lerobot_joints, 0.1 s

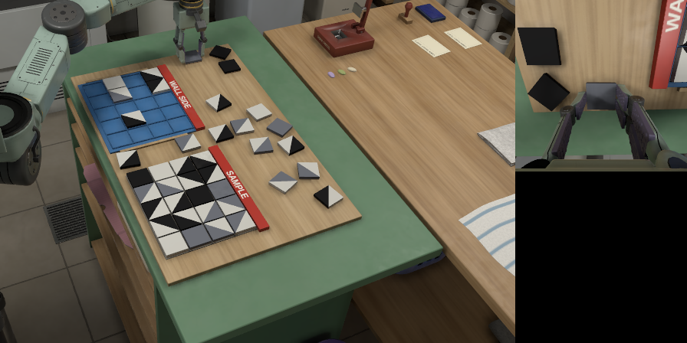R joints -61 102 94 51 -102 -94 -78, 776 387 36, 0 0 -100, -100 4 0, 47. Torso joints 618. Base. Camera 192 -1008 1081, 37 61 -70, 89 -45 8
{"j1.pos": -60.8, "j2.pos": 101.8, "j3.pos": 94.2, "j4.pos": 50.6, "j5.pos": -102.0, "j6.pos": -94.2, "j7.pos": -77.7, "grip.pos": 39, "t1.pos": 618.3, "forward.pos": 0.0, "left.pos": 0.0, "turn_left.pos": 0.0}

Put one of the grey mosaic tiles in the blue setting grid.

{"j1.pos": -60.7, "j2.pos": 102.1, "j3.pos": 94.0, "j4.pos": 50.4, "j5.pos": -102.0, "j6.pos": -94.6, "j7.pos": -77.6, "grip.pos": 35, "t1.pos": 618.3, "forward.pos": -0.2, "left.pos": -0.1, "turn_left.pos": 0.0}
